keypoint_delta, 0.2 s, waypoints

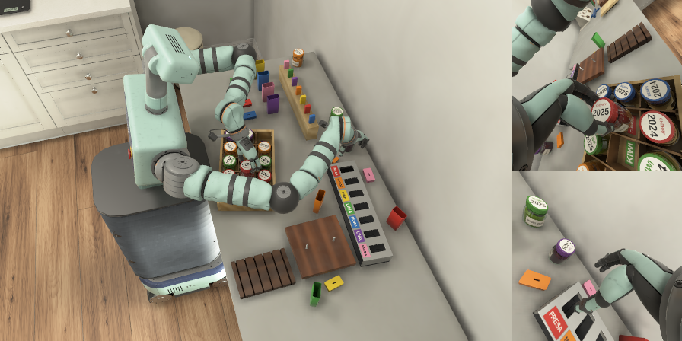R 336 1176 898, 0 100 0, 87 0 49, 72, tips 12 -3 104, 18 81 106, 3 81 105. L -23 1173 823, -1 100 -1, -71 0 70, 39, tips 13 -10 105, 17 -63 105, 4 -61 105. Base. Camera 2158, 0 82 57, 100 0 0

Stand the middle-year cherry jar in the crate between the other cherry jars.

R499499499496500497504500502t500500500i500500500m500500500 L498538498512500493492500512t502478496i500515496m501507498 B500500500
